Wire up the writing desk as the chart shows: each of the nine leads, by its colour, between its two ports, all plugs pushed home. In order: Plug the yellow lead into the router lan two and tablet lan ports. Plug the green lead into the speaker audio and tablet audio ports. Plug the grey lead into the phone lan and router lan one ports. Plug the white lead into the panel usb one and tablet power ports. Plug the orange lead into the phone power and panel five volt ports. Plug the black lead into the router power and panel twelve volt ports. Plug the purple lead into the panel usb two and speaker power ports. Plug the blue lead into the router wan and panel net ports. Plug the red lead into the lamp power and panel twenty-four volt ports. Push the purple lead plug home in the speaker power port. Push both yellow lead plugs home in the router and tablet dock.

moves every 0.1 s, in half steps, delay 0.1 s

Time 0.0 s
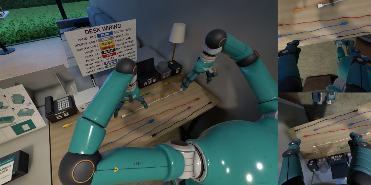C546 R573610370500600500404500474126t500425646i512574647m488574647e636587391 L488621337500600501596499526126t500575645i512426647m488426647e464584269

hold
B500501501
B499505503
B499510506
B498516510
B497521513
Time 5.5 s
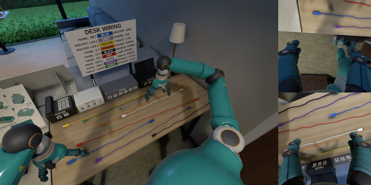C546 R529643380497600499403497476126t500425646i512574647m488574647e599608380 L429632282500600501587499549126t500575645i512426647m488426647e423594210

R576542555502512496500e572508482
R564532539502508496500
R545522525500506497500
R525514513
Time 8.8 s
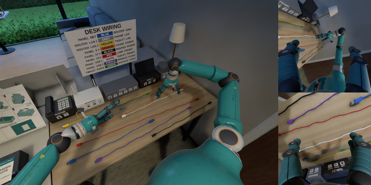C546 R547653392500600500401500484126t500425646i512574647m488574647e617611376 L466619338565513575539409483126t500575645i512426647m488426647e412608220

L439532558480448468500
L427506552467442435500
L422490543461438411500
L422498530460438404500
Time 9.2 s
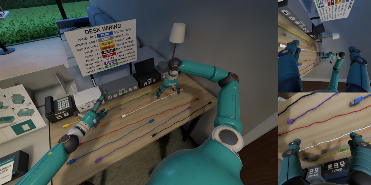C546 R547653392500600500401500484126t500425646i512574647m488574647e617611376 L452624351535511593513401506126t500575645i512426647m488426647e409612225

L427512517463438402500
L434524503465436403500
L443534489464436406500e493512513
L454544477467438409500e494514515
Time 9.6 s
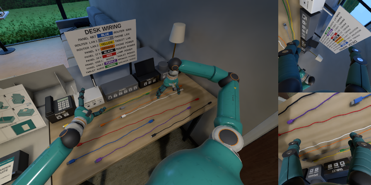C546 R547653392500600500401500484126t500425646i512574647m488574647e617611376 L436626355502526597438425521126t500575645i512426647m488426647e408613228

L470548478468442408500e492518519
L492534493478452403500e490524526
L509522508482458400500e488530533
L512524509480460409500e490528539
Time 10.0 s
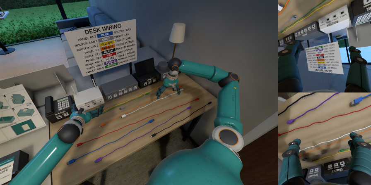C546 R547653392500600500401500484126t500425646i512574647m488574647e617611376 L429636351491551586401489496126t500575645i512426647m488426647e407617232

L502540499469464438500e494514541
L493550488459470464500e496504544
L494550479455476475500e498498542
L499544473454478480500e499494541
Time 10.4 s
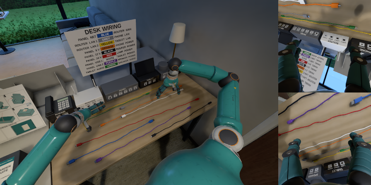C546 R547653392500600500401500484126t500425646i512574647m488574647e617611376 L430644350499571570412532466126t500575645i512426647m488426647e405620241

L502536470455480485500e502486542
L505528468457482488500e504486540
L507518467460486491500e504484535
L508512468464488493500e506482533
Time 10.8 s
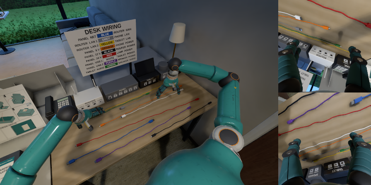C546 R547653392500600500401500484126t500425646i512574647m488574647e617611376 L431653343500590543423528443126t500575645i512426647m488426647e405618249

L507504469466488496500e506482531
L505502471470488498500e507484528
L505498473473490498500e507484525
L504496476476492499500e506486521
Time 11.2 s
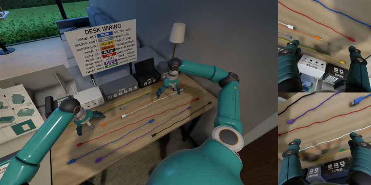C546 R547653392500600500401500484126t500425646i512574647m488574647e617611376 L432655336501598519430514430126t500575645i512426647m488426647e407614256

L502494480480494500500e505488516
L502494483486494501500e504490512
L502494486488496501500e504492512
L501496492490498500500e502494506
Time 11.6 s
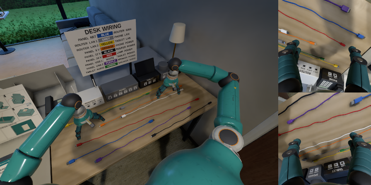C546 R547653392500600500401500484126t500425646i512574647m488574647e617611376 L433653331500600504433503425126t500575645i512426647m488426647e408611259

L502498496
hold
hold
hold
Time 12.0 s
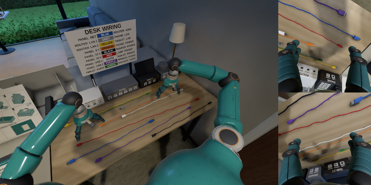C546 R547653392500600500401500484126t500425646i512574647m488574647e617611376 L433653329500600500434500425126t500575645i512426647m488426647e408611260

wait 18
Rt500508500i500492500m500492500 Lt500492500i500509500m500509500
Rt500512500i500488500m500488500 Lt500488500i500512500m500512500
Rt500511500i500489500m500489500 Lt500489500i500511500m500511500
Rt500509499i500490499m500490499 Lt500491499i500511499m500511499
Rt500507500i500489500m500489500 Lt500493500i500511500m500511500
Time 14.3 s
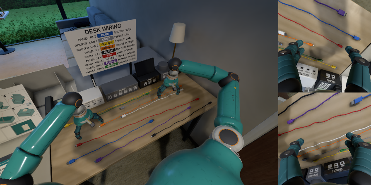C546 R547653392500600500401500484110t500436646i512563647m488563647e617611376 L433653329500600500434500425110t500565646i512437647m488437647e408611260

Rt500506500i500489500m500489500 Lt500494500i500511500m500511500
Rt500506500i500488500m500488500 Lt500494500i500512500m500512500
Rt500507500i500489498m500489498 Lt500493500i500512497m500512497
Rt500507499i500489493m500489493 Lt500493500i500512493m500512493
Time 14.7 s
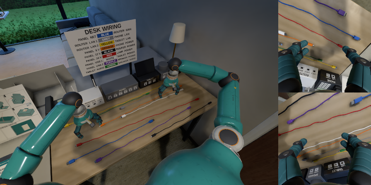C546 R547653392500600500401500484090t500443646i512550647m488550647e617611376 L433653329500600500434500425090t500557646i512450647m488450647e408611260

Rt500508500i500488488m500488488 Lt500492500i500513487m500513487
Rt500508498i500488486m500488486 Lt500491498i500512487m500512487
Rt500509495i500489490m500489490 Lt500491494i500510490m500510490
Rt500509492i500490495m500490495 Lt500491491i500510495m500510495
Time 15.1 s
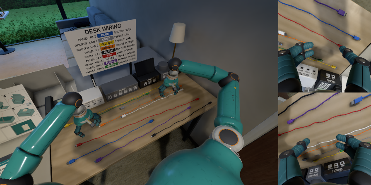C546 R547653392500600500401500484065t500452645i512535636m488535636e617611376 L433653329500600500434500425064t500548645i512467635m488467635e408611260

Rt500510488i500490498m500490498 Lt500490488i500509499m500509499
Rt500512488i500494499m500494499 Lt500488489i500505500m500505500
Rt500510492i500494500m500494500 Lt500490492i500505500m500505500
Rt500508496i500496500m500496500 Lt500492496i500504500m500504500
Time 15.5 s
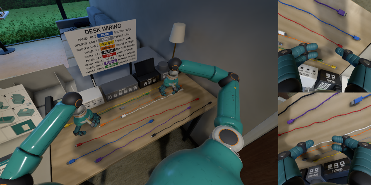C546 R547653392500600500401500484041t500466633i512523631m488523631e617611376 L433653329500600500434500425040t500534633i512477631m488477631e408611260

Rt500506499 Lt500494499
Rt500505500 Lt500495500
Rt500503500
Rt500504499i500498499m500498499 Lt500494498i500503498m500503498
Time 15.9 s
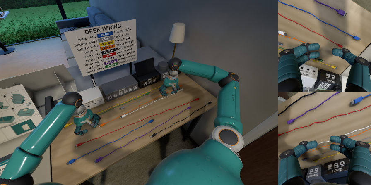C546 R547653392500600500401500484028t500475629i512520631m488520631e617611376 L433653329500600500434500425028t500525629i512480631m488480631e408611260

Rt500503500i500499500m500499500 Lt500499500i500501500m500501500
Rt500503499i500498499m500498499 Lt500497499i500503499m500503499
Rt500506498i500496498m500496498 Lt500499501i500498501m500498501
Rt500501500i500501500m500501500
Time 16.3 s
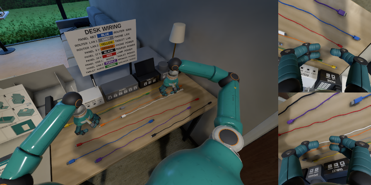C546 R547653392500600500401500484023t500478629i512519630m488519630e617611376 L433653329500600500434500425023t500522629i512482630m488482630e408611260

Rt500500501
Li500499500m500499500
hold
hold
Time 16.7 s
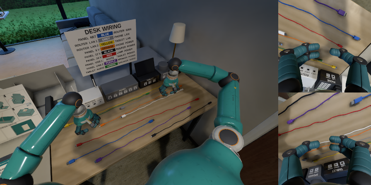C546 R547653392500600500401500484022t500480629i512519630m488519630e617611376 L433653329500600500434500425023t500521629i512481631m488481631e408611260

B504500500
B516501500
L497502502 B532501500
B545502500
B550502500
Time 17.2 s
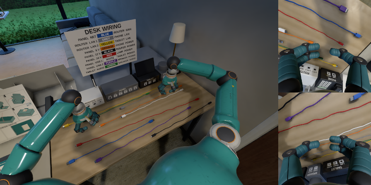C546 R544652397500600501401500484023t500480629i512519630m488519630e614611381 L430652334500600501434500425023t500521629i512481631m488481631e405610266

B547502500
B536502500
B519501499
hold
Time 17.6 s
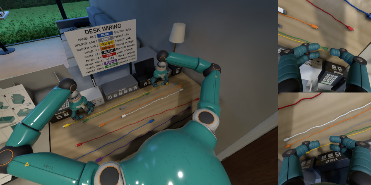C546 R532653415500600500401500484023t500480629i512519630m488519630e603611398 L418653352500600500434500425023t500521629i512481631m488481631e394611282

hold
hold
hold
hold
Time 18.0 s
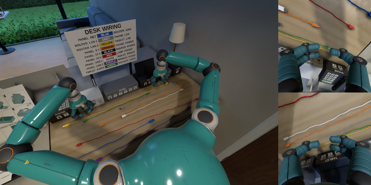C546 R533653415500600500401500484023t500480629i512519630m488519630e603611399 L419653352500600500434500425023t500521629i512481631m488481631e394611284

hold
hold
R508506514500512500500 L484506500500488500500
R517512528500524500500 L468512502500476500500
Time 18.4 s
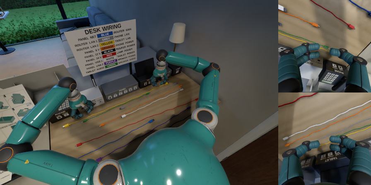C546 R532653415500600500401500484023t500480629i512519630m488519630e603611399 L418653353500600500434500425023t500521629i512481631m488481631e394611284

R523516536500530500500 L461516502500468500500
R525516539500532500500 L460518501500466500500
R525518539500534500500 L457518501500466500500
R525518541502536499500 L456518499500466500500
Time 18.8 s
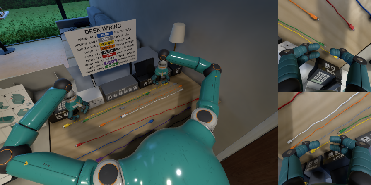C546 R537656423500600500400500505023t500480629i512519630m488519630e605612398 L411656353500600500452500412023t500521629i512481631m488481631e393612281

R525516541502536499500 L457518501500464500500
R525518539500534500500 L456518502500464500500
R525518539500534500500 L456518502500466500500
R525516541502534499500 L457518501500466500500
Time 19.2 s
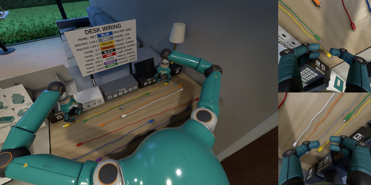C546 R542660431500600500405500531023t500480629i512519630m488519630e607614398 L401660353500600500477500403023t500521629i512481631m488481631e392613280

R525518541502534499500 L457516501500464500500
R525518539500536500500 L457516501501464502500
R525518539501536502500 L457520501500466503500
R524520540503534500500e500500500 L460524501500466500500e500500500
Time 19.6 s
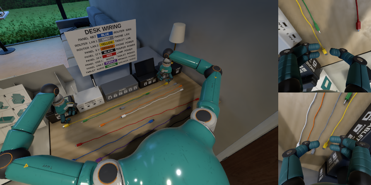C546 R548663440500600499417501555023t500480629i512519630m488519630e608616398 L392664354500600500503500400023t500521629i512481631m488481631e392615279

R524526537502534499500 L463526501500466500500
R522528534500534500500 L463526501500466500500
R520532532500534500500 L466532502500464500500
R519534531502534499500 L470534501500466500500
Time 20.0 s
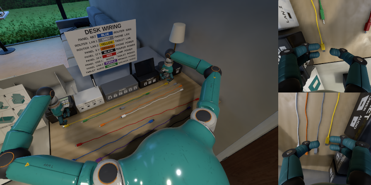C546 R553669448500600500434500575023t500480629i512519630m488519630e607617398 L383669354500600500529500404023t500521629i512481631m488481631e392616279

R515530526502526499500 L474532500500474500500
R512524519500516500500 L477524500501482502500
R506514511500508500500 L487514500
L497504500500498500500
